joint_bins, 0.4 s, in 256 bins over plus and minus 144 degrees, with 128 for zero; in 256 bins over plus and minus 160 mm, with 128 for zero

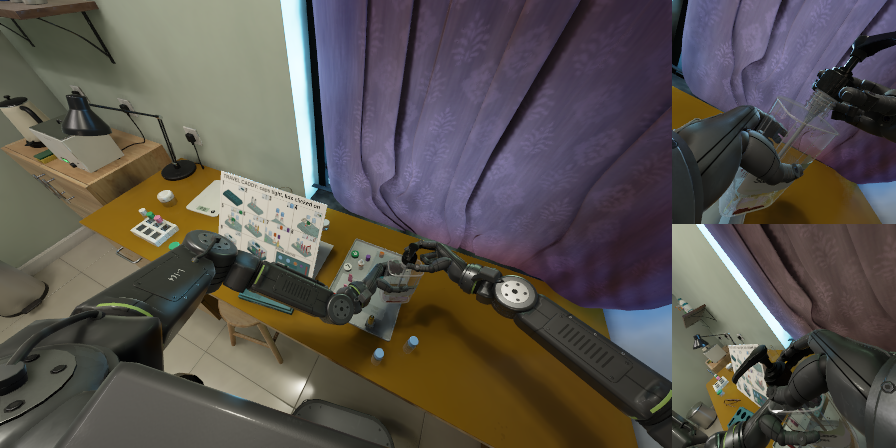R joints 29 54 -55 107 121 -15 10, 474 -73 1056, -14 95 -29, 99 14 -1, 28, tips 13 18 104, 20 58 105, 5 58 105, -8 35 47, -17 32 45. L joints 55 26 -113 95 126 48 21, 470 -75 961, 21 -95 -24, -98 -20 -4, 43, tips 13 -14 105, 17 -71 107, 3 -70 106, -11 -69 102, -23 -70 92. Torso joints 863. Base. Head 14 49. Camera 130 18 1530, 64 16 -75, 25 -97 0

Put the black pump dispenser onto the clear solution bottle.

128 128 128 128 128 128 128 105 128 120 129 128 133 129 128 133 129 128 128 128 128 128 128 128 128 128 128 128 128 128 91 128 128 128 128 128 128 128 128 128 128 128 128 128 128 128 128 128 128 128 128 128
